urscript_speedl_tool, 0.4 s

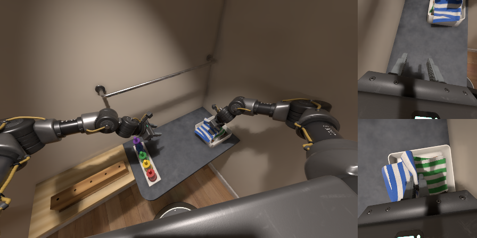R 232 655 524, -12 91 40, 82 -14 56, 9. L -126 567 408, 47 75 46, 52 18 -83, 49. Base. Head -11 49. Camera 773, 0 75 66, 100 0 0

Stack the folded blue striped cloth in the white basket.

speedl(in_tool([-0.024, 0.070, 0.048, -0.06, 0.00, -0.03]), a=5) # right
rq_move(254) # right
speedl(in_tool([0.000, 0.000, 0.000, 0.00, 0.00, 0.00]), a=5) # left
rq_move(141) # left
set_base([0.000, 0.000, 0.000])
set_head([0.00, 0.00])
